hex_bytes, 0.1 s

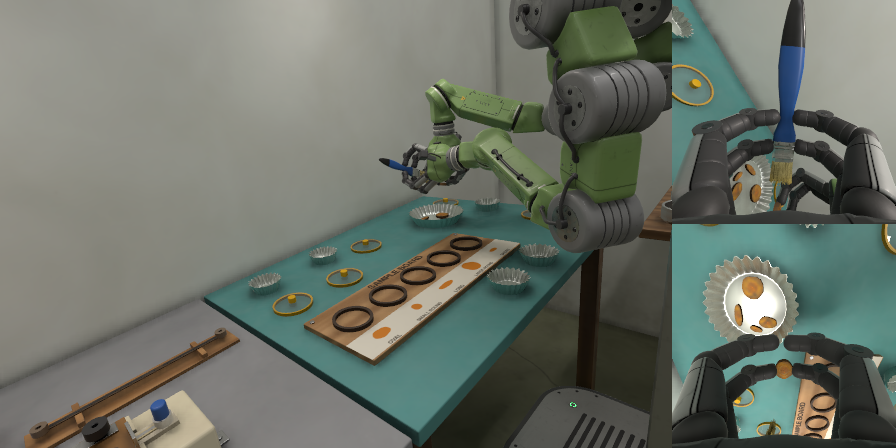R 291 283 1122, -1 100 1, 74 1 -67, 3, tips 18 -12 128, 18 8 126, -18 16 129, -18 -16 129. L 163 210 1042, -65 23 72, 19 -87 45, 11, tips 18 15 130, 18 -12 130, -18 -18 130, -18 18 130. Base. Camera 413, -5 30 95, 99 15 0

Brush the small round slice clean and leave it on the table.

8027F78027FE7F6801F9680080080080080080080080080080080080072985F7F47C57F97FCFFF800800800800800800800800800800800800800800800
